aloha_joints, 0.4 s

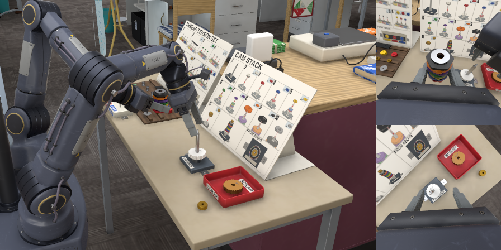R joints -10 24 24 87 -49 78 -101, 507 -137 146, 31 -22 -92, -59 -81 0, 69. L joints -42 21 14 115 -86 65 -72, 451 1 162, 86 12 -50, 13 -99 0, 47. Torso joints 391. Base. Camera 24 -1162 723, 36 81 -45, 92 -40 1
[-0.737, 0.374, 0.253, 2.003, -1.503, 1.135, -1.253, 0.43, -0.178, 0.424, 0.422, 1.516, -0.850, 1.367, -1.763, 0.63, 0.391, 0.000, 0.000, 0.000]

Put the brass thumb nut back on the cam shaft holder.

[-0.752, 0.557, 0.248, 1.801, -1.549, 1.096, -1.296, 0.34, 0.042, 0.285, 0.402, 1.513, -0.631, 1.407, -2.032, 0.42, 0.391, 0.000, 0.000, 0.000]
